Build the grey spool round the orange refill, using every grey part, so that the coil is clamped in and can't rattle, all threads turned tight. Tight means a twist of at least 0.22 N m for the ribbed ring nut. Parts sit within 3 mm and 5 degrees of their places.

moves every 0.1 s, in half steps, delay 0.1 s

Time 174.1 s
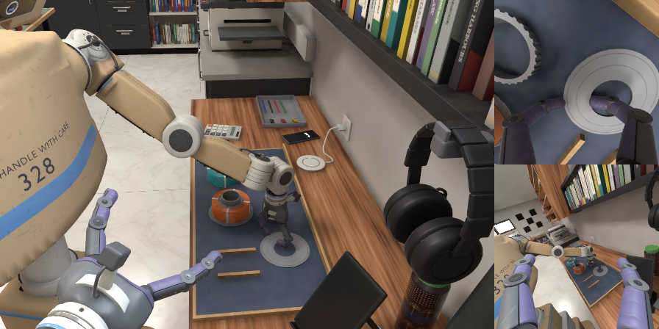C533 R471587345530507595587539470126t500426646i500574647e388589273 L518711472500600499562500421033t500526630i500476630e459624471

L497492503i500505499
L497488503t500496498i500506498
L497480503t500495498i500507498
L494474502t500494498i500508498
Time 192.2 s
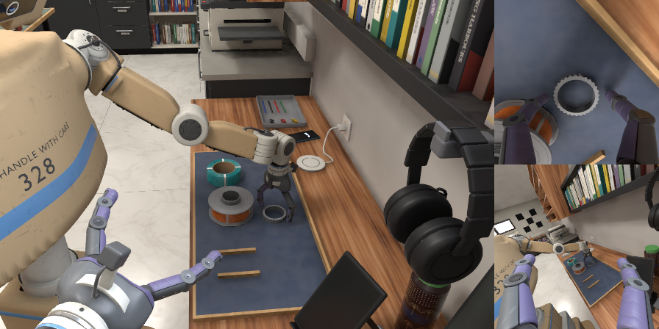C533 R471587345530507595587539470126t500426646i500574647e388589273 L520706498500600500575500433090t500554647i500447647e461623484

hold
hold
L496496501
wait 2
L496496499
hold
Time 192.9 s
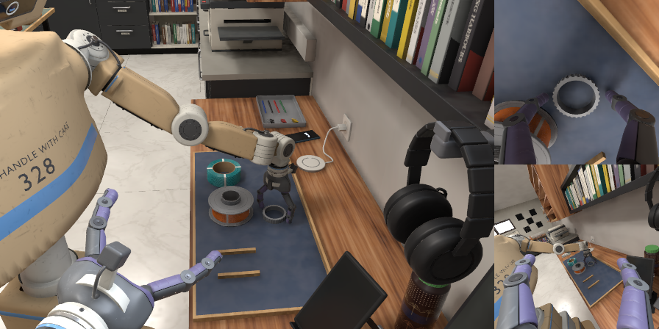C533 R471587345530507595587539470126t500426646i500574647e388589273 L520706498500600500575500433090t500554647i500447647e461623484

hold
L497496503
hold
Lt500497500i500504500
hold
Li500504500
Lt500497500i500504500
Li500505500
Lt500497500
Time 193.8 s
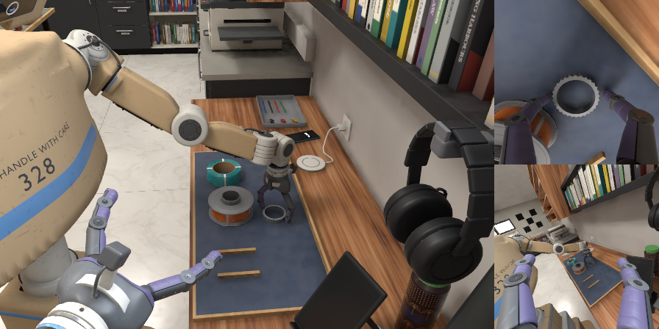C533 R471587345530507595587539470126t500426646i500574647e388589273 L520706498500600500575500433082t500550647i500452647e461623484

Lt500497500i500505500
Lt500497500i500505500
Lt500497500i500505500
Lt500497500i500505500
Li500505500
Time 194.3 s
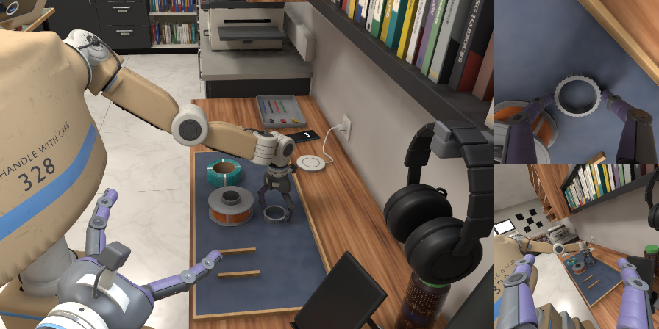C533 R471587345530507595587539470126t500426646i500574647e388589273 L520706498500600500575500433071t500546647i500459647e461623484

Lt500499500
Lt500494500i500510499
Lt500489499i500516498
Li500516497
Lt500487499i500518497
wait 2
R497492503 L496492501e504490501
R497480503e507488502 L496478501e508470500
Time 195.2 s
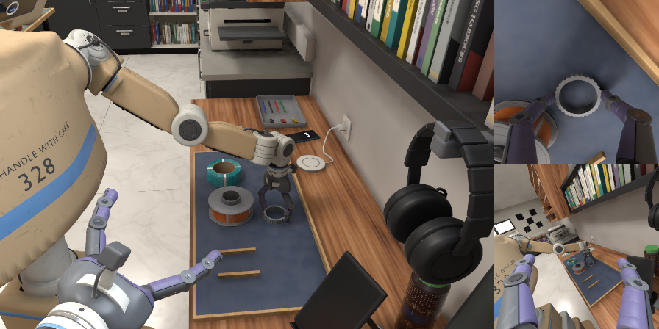C533 R471587345530507595587539470126t500426646i500574647e388589273 L520706498500600500575500433068t500545646i500461647e461623484

R497464503e507472502 L496462501e513446501
R497452503e507462502 L494450502e515436500
R497444503e509458502 L494440502e514436498
R497448503e507460502 L494446502e510440499
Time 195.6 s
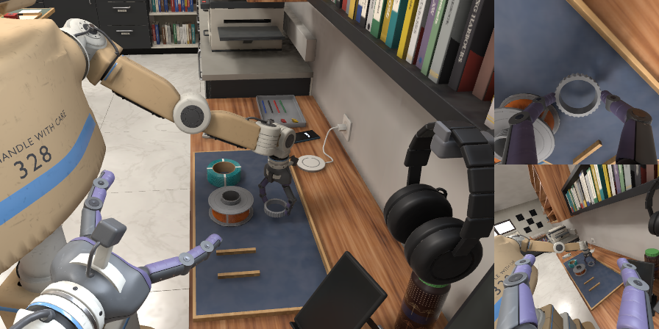C533 R471577345530507595587539470126t500426646i500574647e388581273 L520696498500600500575500433068t500545646i500461647e463611483

R497454503e507462502 L496454501e509442504
R497456503e507462502 L496456501e510440506
R497462503e504462501 L494460502e510442507
R497472503e504468501 L495472504e509448510
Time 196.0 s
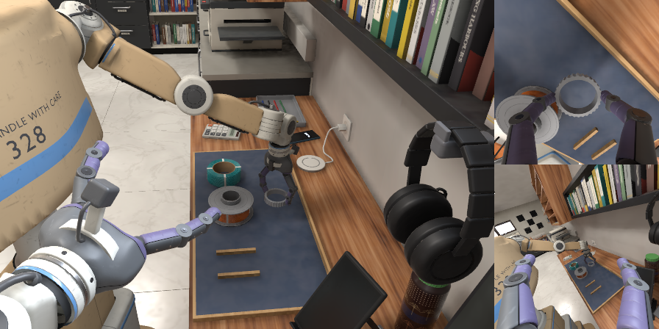C533 R471568345530507595587539470126t500426646i500574647e388572273 L520687498500600500575500433068t500545646i500461647e464599484

Le505472509
L496494501
hold
hold
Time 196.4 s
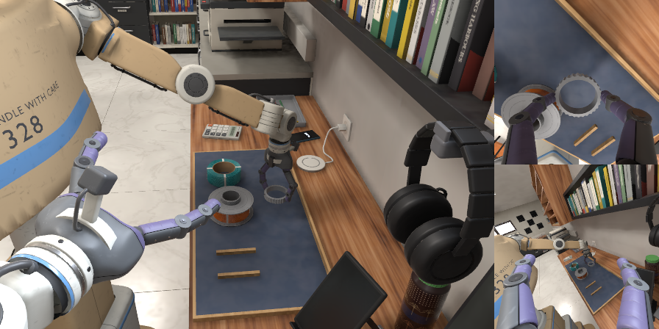C533 R471567345530507595587539470126t500426646i500574647e388570273 L520686498500600500575500433068t500545646i500461647e465596485

hold
L480496503500494500500
L460496507500484500500
L438496509500476500500
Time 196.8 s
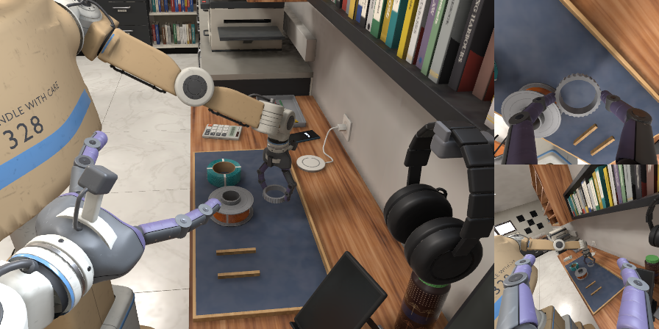C533 R471567345530507595587539470126t500426646i500574647e388570273 L517686499500600500578500438068t500545646i500461647e463600482

L424498509500470500500
L423498507501468502500
L429498512501470502500e460544497
L440496517500470500500e433566535
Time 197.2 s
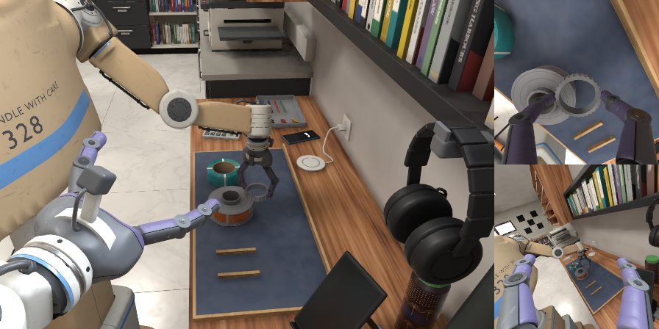C533 R471567345530507595587539470126t500426646i500574647e388570273 L502685500501600500590499457068t500545646i500461647e453612477

L443498512501474502500e418572569
L438502503499478504500e422554572
L444502501497480503500e438536559
L453500503496482501500e452522545
